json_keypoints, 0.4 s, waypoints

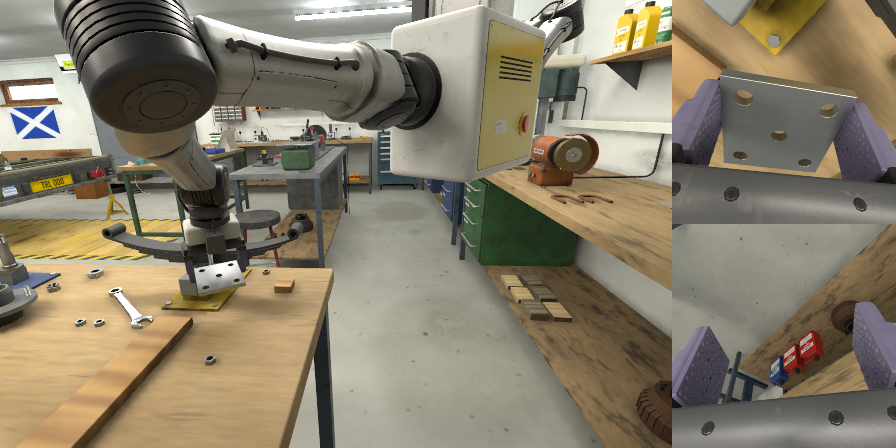R 274 -415 336, 0 0 -100, 0 -100 0, 94. L 267 463 104, 14 -3 -99, -31 -95 -1, 84. Base. Camera -347 710 383, 70 -65 -30, -69 -72 -4
{"right": {"points": [273.9, -415.4, 456.0, 273.9, -358.4, 336.0, 273.8, -472.4, 336.0]}, "left": {"points": [251.2, 466.8, 223.2, 251.6, 413.3, 103.9, 283.3, 512.0, 104.8]}, "base": [0.0, 0.0, 0.000]}

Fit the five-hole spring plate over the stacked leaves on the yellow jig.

{"right": {"points": [274.7, -415.3, 456.2, 274.8, -358.3, 336.2, 274.7, -472.3, 336.2]}, "left": {"points": [332.5, 441.0, 275.8, 312.9, 400.6, 155.0, 367.0, 477.0, 157.0]}, "base": [-0.1, -0.1, 0.000]}
